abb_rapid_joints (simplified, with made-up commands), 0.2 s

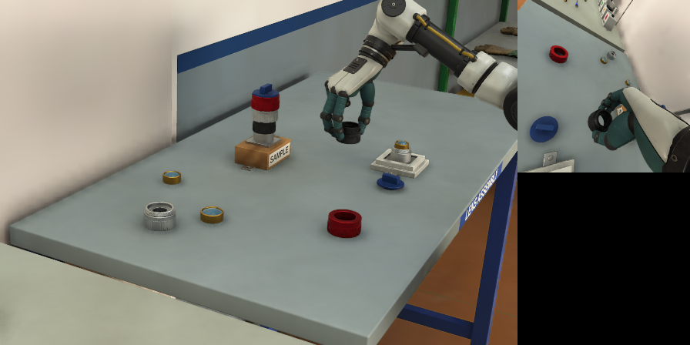R joints 39 23 78 53 -97 -53, 562 -304 95, 0 0 -100, 52 85 0, 38, tips 16 20 124, 24 73 125, 6 73 125, -10 42 56, -22 42 51. Torso joints 386. Base. Camera 88 1105 575, 39 -84 -36, -90 -44 4
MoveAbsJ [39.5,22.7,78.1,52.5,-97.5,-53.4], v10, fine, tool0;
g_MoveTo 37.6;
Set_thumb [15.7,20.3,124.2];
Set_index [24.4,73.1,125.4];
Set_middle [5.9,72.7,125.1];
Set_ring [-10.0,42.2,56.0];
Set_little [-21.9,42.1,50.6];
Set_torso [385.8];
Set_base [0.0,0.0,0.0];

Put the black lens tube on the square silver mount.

MoveAbsJ [38.6,31.8,77.6,64.6,-103.5,-63.3], v400, fine, tool0;
g_MoveTo 22.7;
Set_thumb [17.2,42.5,118.6];
Set_index [22.9,61.4,123.1];
Set_middle [5.5,62.2,121.5];
Set_ring [-10.2,42.4,55.9];
Set_little [-21.4,41.6,50.9];
Set_base [0.0,-0.1,0.0];
